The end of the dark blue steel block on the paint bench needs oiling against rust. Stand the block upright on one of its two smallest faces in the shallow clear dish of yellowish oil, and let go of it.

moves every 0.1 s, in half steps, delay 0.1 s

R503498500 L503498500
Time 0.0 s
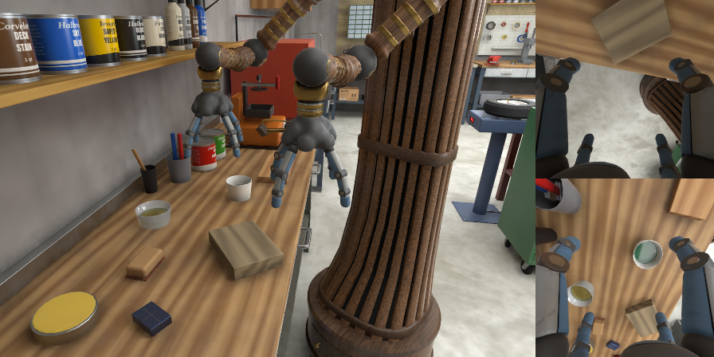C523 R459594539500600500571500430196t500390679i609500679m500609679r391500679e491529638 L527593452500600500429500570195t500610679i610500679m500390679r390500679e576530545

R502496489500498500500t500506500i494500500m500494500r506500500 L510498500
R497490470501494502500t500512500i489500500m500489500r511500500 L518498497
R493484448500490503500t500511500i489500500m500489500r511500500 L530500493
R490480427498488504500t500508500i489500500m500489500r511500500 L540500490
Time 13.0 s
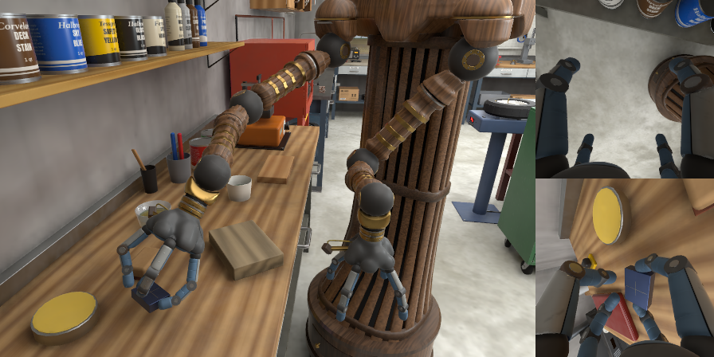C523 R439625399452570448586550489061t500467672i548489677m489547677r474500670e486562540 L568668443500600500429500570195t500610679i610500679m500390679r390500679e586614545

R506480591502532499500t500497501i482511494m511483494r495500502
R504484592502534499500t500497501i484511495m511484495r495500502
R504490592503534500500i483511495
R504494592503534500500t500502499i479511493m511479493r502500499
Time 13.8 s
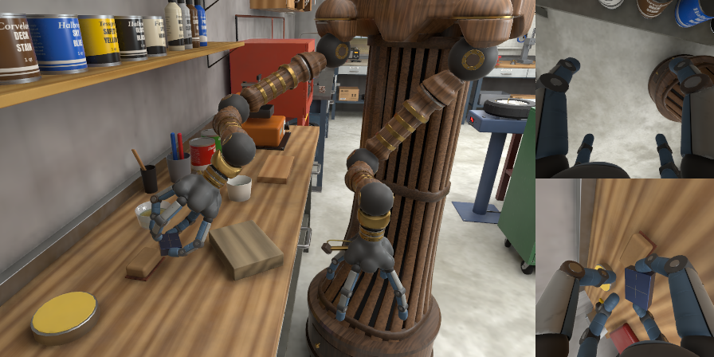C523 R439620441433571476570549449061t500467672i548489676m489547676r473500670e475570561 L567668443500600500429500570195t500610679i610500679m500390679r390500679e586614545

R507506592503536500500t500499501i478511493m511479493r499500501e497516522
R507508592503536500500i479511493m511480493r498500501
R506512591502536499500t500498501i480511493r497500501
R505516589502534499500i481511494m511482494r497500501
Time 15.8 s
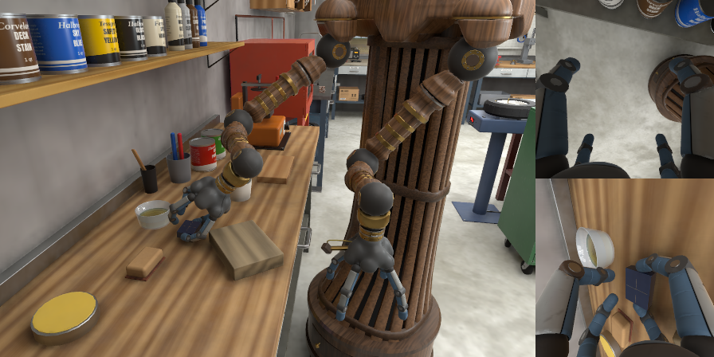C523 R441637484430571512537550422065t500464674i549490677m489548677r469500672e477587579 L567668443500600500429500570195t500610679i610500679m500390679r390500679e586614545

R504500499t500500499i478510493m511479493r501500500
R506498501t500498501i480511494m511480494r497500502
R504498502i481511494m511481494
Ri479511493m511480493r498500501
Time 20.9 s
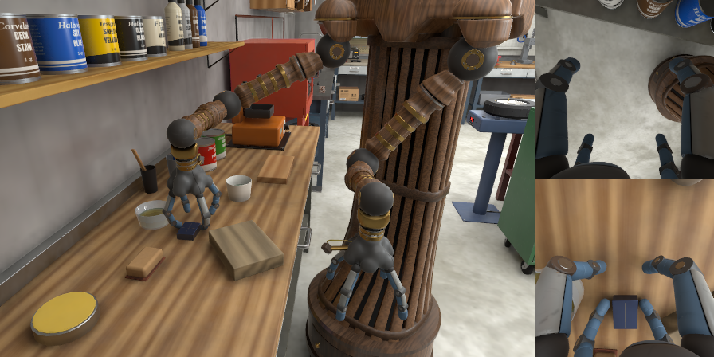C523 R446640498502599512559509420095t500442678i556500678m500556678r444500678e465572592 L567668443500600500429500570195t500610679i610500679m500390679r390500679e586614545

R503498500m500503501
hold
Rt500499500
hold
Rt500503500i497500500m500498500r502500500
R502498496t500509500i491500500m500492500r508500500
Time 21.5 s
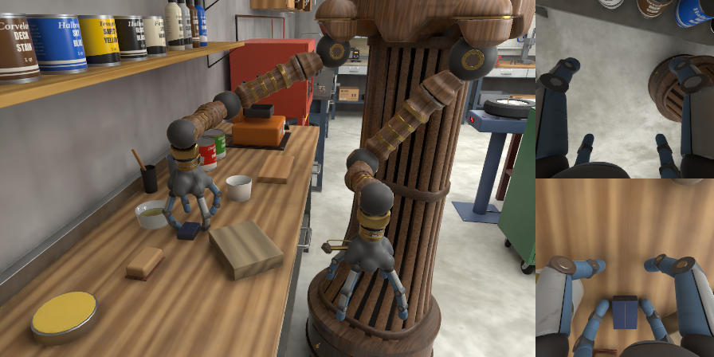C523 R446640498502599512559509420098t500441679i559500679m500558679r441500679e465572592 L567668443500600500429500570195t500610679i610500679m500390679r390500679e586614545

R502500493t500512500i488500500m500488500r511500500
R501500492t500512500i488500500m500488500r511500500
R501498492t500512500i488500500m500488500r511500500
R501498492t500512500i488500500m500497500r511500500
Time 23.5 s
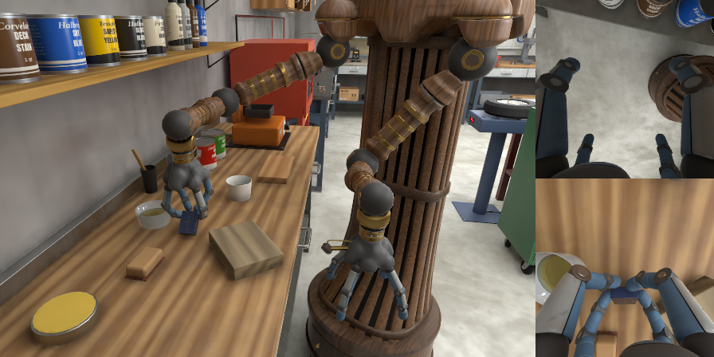C523 R445632493502599512559509420036t500477671i516500668m512533674r466488674e464568586 L568668443500600500429500570195t500610679i610500679m500390679r390500679e586614545

R503474500e492476496
R503484500e496486498
hold
hold
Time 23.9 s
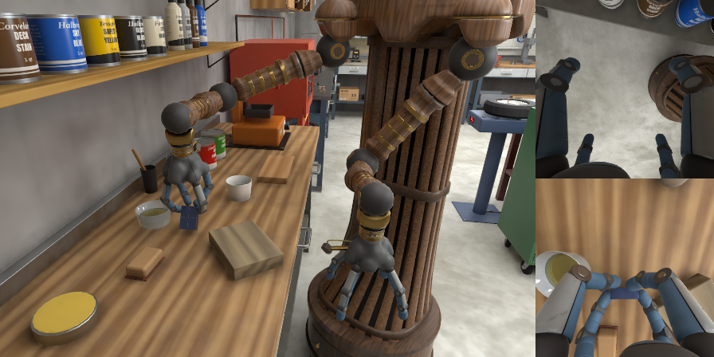C523 R445628493502599512559509420036t500477671i516500668m512533674r466488674e463563587 L567668443500600500429500570195t500610679i610500679m500390679r390500679e586614545

hold
hold
hold
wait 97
R501480502498496501500t500501499i499500499m488480490r520512490
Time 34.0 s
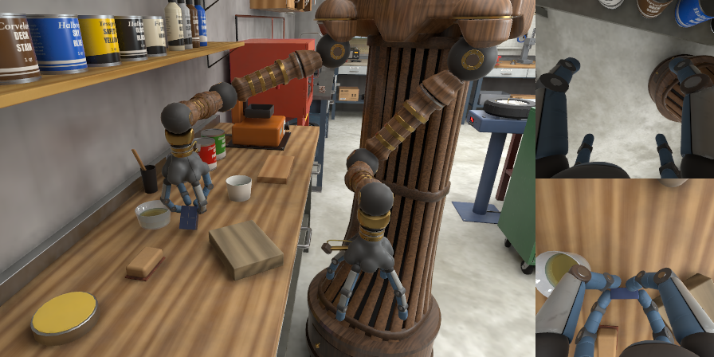C523 R445628493502599512559509420036t500477671i516500668m512533674r466488674e463563587 L567668443500600500429500570195t500610679i610500679m500390679r390500679e586614545

R498468501500492500500i498500499m488479490r521512490
R496458501500484500500t500501499e487458492
R494454502503476500500e481434492
R488450504510474500500e485424476
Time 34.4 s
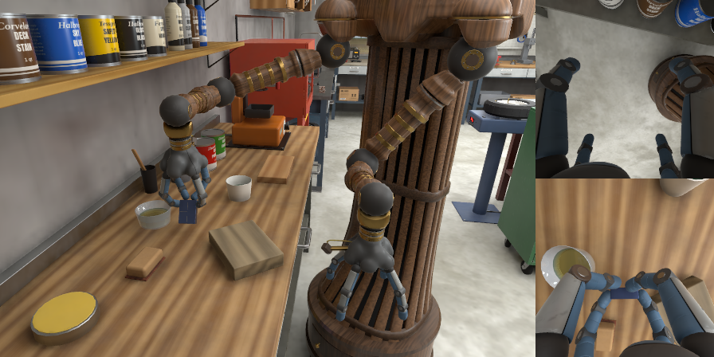C523 R444622493501599513566509426035t500478670i515500667m512532674r466488674e461559587 L567668443500600500429500570195t500610679i610500679m500390679r390500679e586614545

R487450502516474501500r521512490e491422462
R486454501518474501500e497418452
R484456499522476503500e505424444
R483460500524478505500e512432439
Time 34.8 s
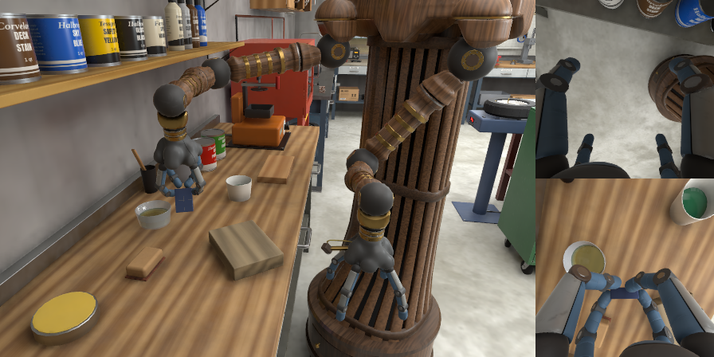C523 R440613494496597526580518443034t500478670i514500667m512532674r466488674e458541581 L567668443500600500429500570195t500610679i610500679m500390679r390500679e586614545

R484466502524480505500e516436438
R480468503523480508500e518440441
R478472504524478509500e523454440
R476478505524480509500e527458442
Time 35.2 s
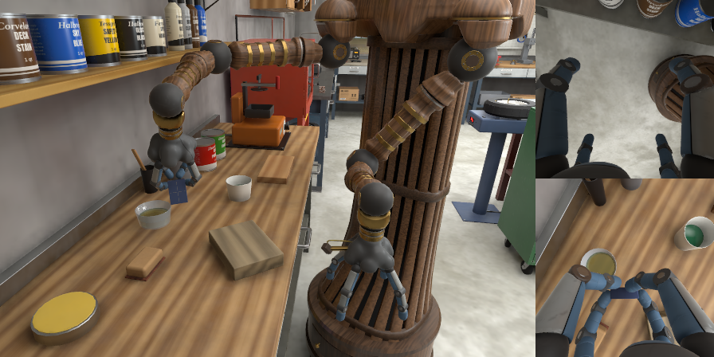C523 R434606495487590542587531461034t500478670i514500667m512532674r466488674e461526569 L568668443500600500429500570195t500610679i610500679m500390679r390500679e586615545

R474486505523480510500e528464447
R470492507521478512500e523482458
R469492508520476513500
R468504511517474512500
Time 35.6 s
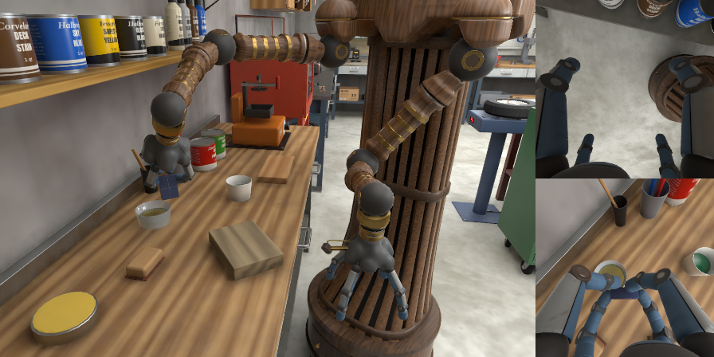C523 R427604497472579554589543483034t500478670i515500667m512532674r466488674e466518559 L568668443500600500429500570195t500610679i610500679m500390679r390500679e586614545

R467510510514472509500
R468516511509472506500
R471518512504474505500
R477516512500478503500
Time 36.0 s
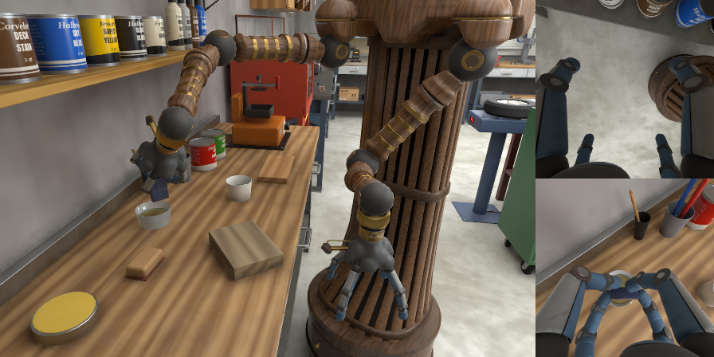C523 R418607500457572554587548506034t500478670i515500667m512532674r466488674e466519558 L567668443500600500429500570195t500610679i610500679m500390679r390500679e586614545

R486514508498482501500
R489510506498490501500
R492506503500496500500
R498502501
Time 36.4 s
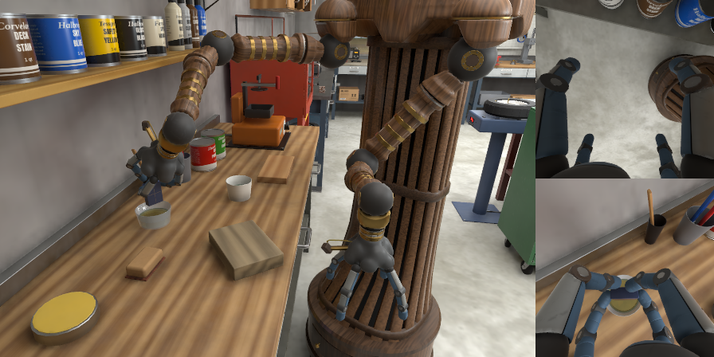C523 R413611501450572549586549515034t500478670i515500667m512532674r466488674e464519562 L567668443500600500429500570195t500610679i610500679m500390679r390500679e586614545

hold
hold
hold
R504494499
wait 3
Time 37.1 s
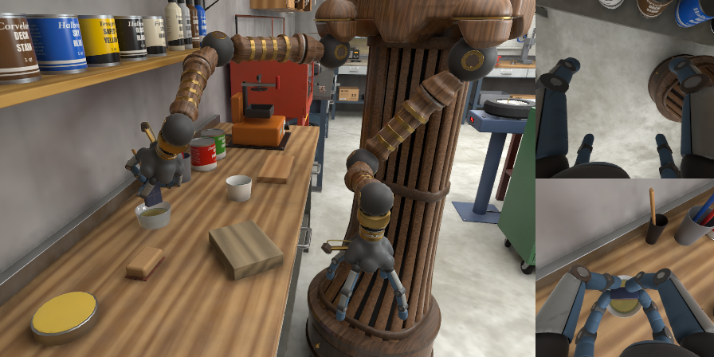C523 R413612501450572549586549515034t500478670i515500667m512532674r466488674e464520562 L567668443500600500429500570195t500610679i610500679m500390679r390500679e586614545

hold
hold
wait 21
R498498504498500501500
R492504509
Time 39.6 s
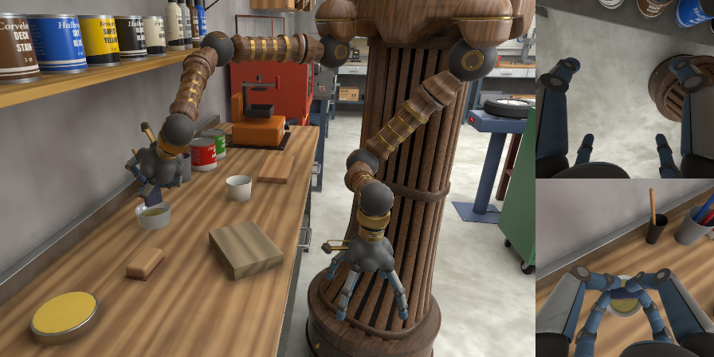C523 R413612501450572549586549515034t500478670i515500667m512532674r466488674e464520562 L567668443500600500429500570195t500610679i610500679m500390679r390500679e586614545

R488514514496500498500
R488524514e498512504
R492530509496500495500
R498532501496498495500
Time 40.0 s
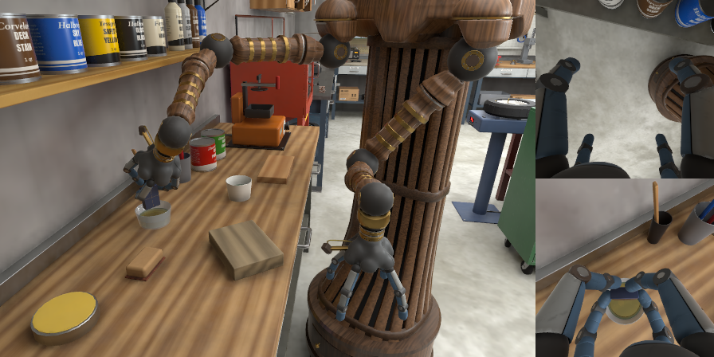C523 R410616504451573547586549514034t500478670i515500667m512532674r466488674e463521565 L567668443500600500429500570195t500610679i610500679m500390679r390500679e586614545

R501530502496500498500
R504524502496500498500
R503518500
R503514500
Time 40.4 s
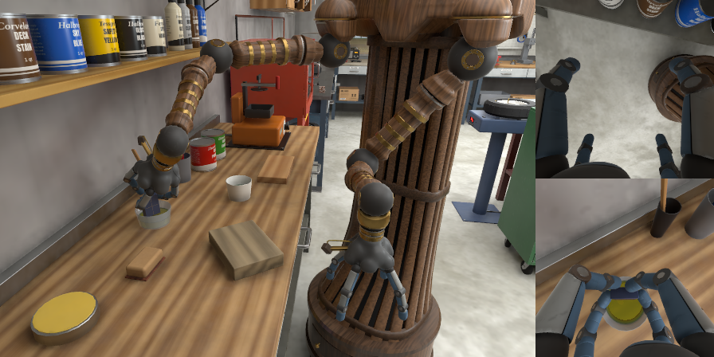C523 R409624504453576545588546513034t500478670i515500667m512532674r466488674e462526566 L567668443500600500429500570195t500610679i610500679m500390679r390500679e586614545

R506508501
R506504501
R504500499
R503498500
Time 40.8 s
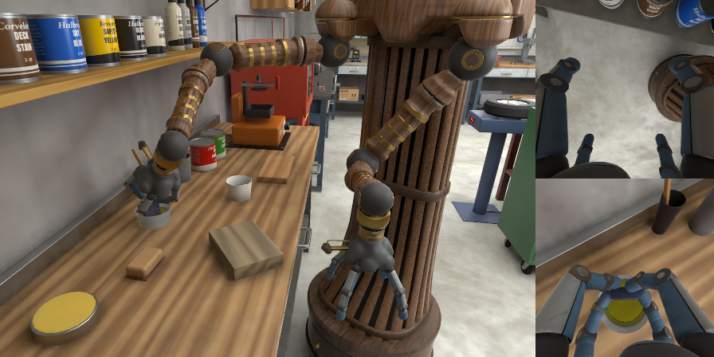C523 R409628504453576545588546513034t500478670i515500667m512532674r467488674e463528565 L567668443500600500429500570195t500610679i610500679m500390679r390500679e586614545

R503498500
hold
hold
hold
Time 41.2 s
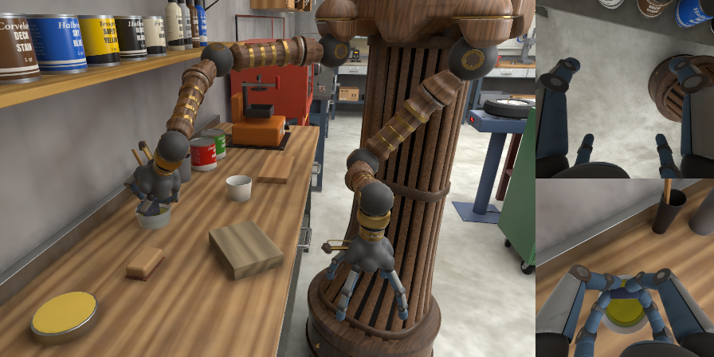C523 R409628504453576545588546513034t500478670i515500667m512532674r467488674e463529565 L568668443500600500429500570195t500610679i610500679m500390679r390500679e586614545

hold
hold
hold
hold
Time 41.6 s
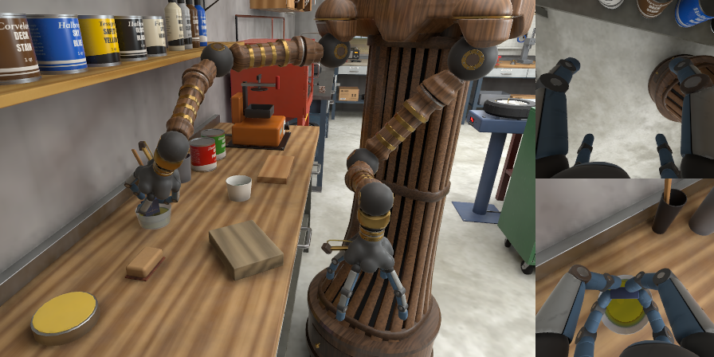C523 R409628504453576545588546513034t500478670i515500667m512532674r467488674e463529565 L568668443500600500429500570195t500610679i610500679m500390679r390500679e586614545

hold
hold
hold
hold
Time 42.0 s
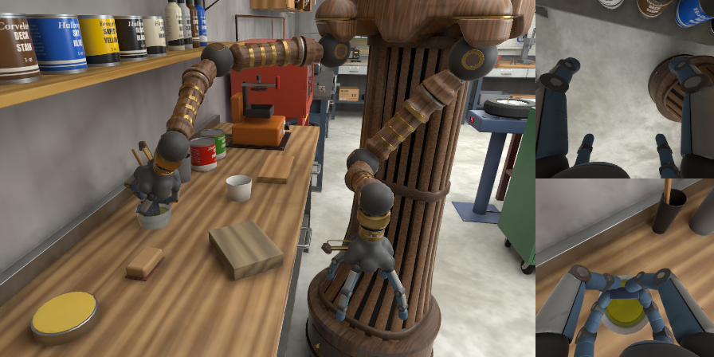C523 R409628504453576545588546513034t500478670i515500667m512532674r467488674e463529565 L567668443500600500429500570195t500610679i610500679m500390679r390500679e586614545

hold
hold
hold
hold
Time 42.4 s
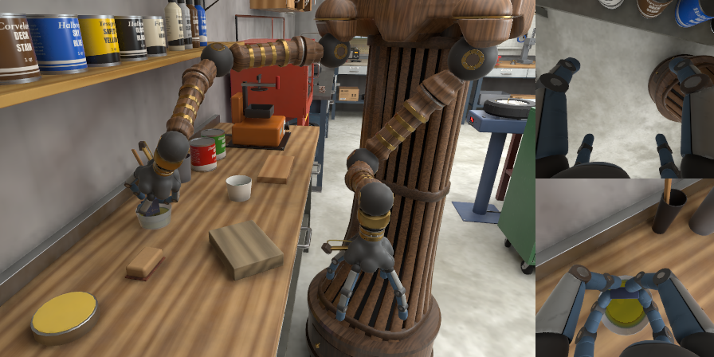C523 R409628504453576545588546513034t500478670i515500667m512532674r467488674e463529565 L568668443500600500429500570195t500610679i610500679m500390679r390500679e586614545

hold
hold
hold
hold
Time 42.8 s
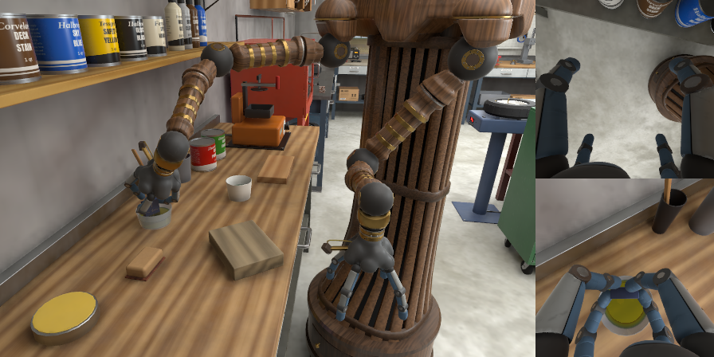C523 R409628504453576545588546513034t500478670i515500667m512532674r467488674e463529565 L568668443500600500429500570195t500610679i610500679m500390679r390500679e586614545

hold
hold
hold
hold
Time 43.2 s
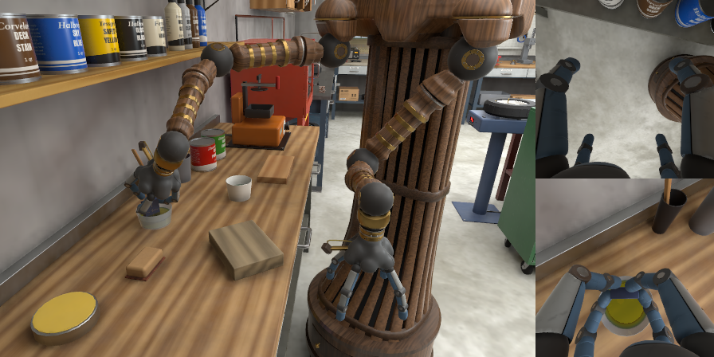C523 R409628504453576545588546513034t500478670i515500667m512532674r467488674e463529565 L568668443500600500429500570195t500610679i610500679m500390679r390500679e586614545

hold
R501496502m493480489r520507490
R500494503502500499500t500495502i506500502m493485493r515506493
R498492504t500480506i523500508m493503500r497506500
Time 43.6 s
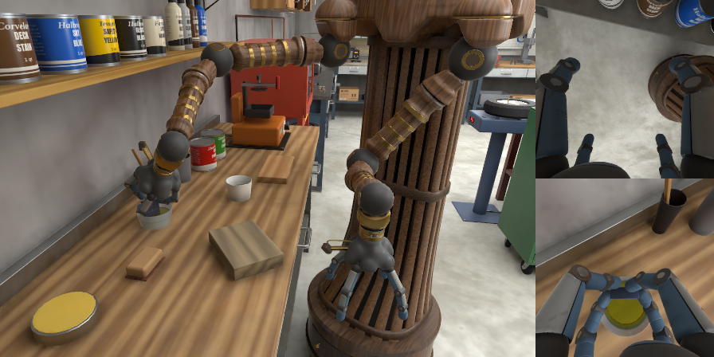C523 R409628504453576545588546513034t500478670i515500667m513532674r467487674e463529565 L568668443500600500429500570195t500610679i610500679m500390679r390500679e586614545

R498488504t500467509i539500511m493522505r479507505
R499486506t500470507i537500509m494527505r473507505
R498488507t500482503m495526504r475511504
R498490507m492512501r486505501
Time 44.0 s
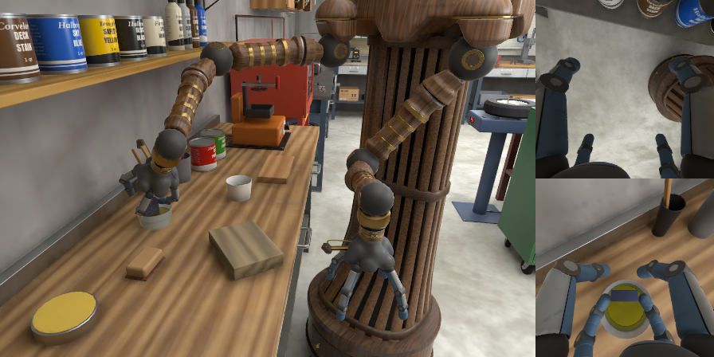C523 R408626505453576545588546514082t500447679i549500678m507549678r452493677e462528566 L568668443500600500429500570195t500610679i610500679m500390679r390500679e586614545

R498494507m495507500r489506501
R498494504m494504500r491504501
R498490504m496504500r492504501
R504480499m499500500r492502501
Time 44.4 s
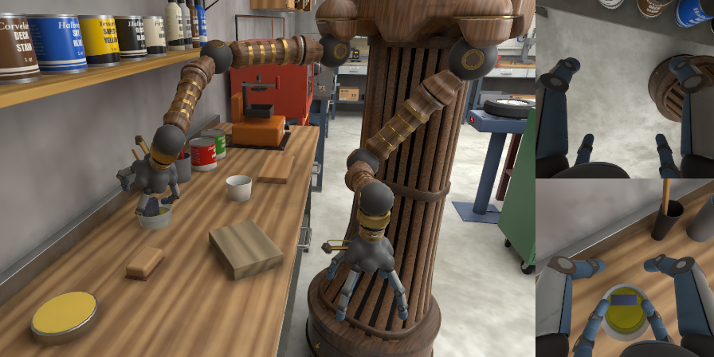C523 R406624507454576545588546514101t500440679i559500679m500561679r442501678e462526568 L568668443500600500429500570195t500610679i610500679m500390679r390500679e586614545

R512468493m501498500e504482489 Le498500497
R525454486m502498500r501499500
R540446480r505498500
R555452474
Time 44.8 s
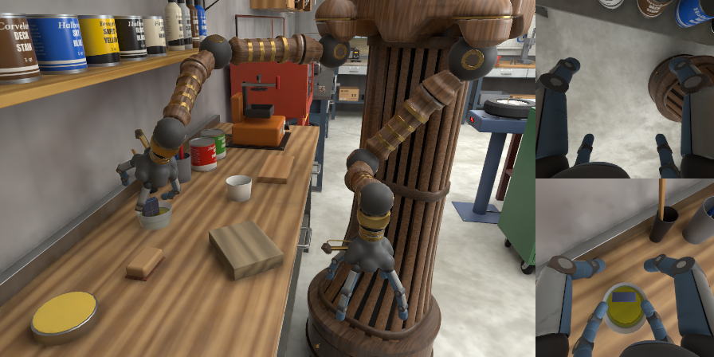C523 R409618505453576545588546514101t500440679i559500679m499560679r435502679e462522568 L567668443500600500429500570195t500610679i610500679m500390679r390500679e586614545

R569464468
R570478467r502499500e516490465
R564486469
R556490475
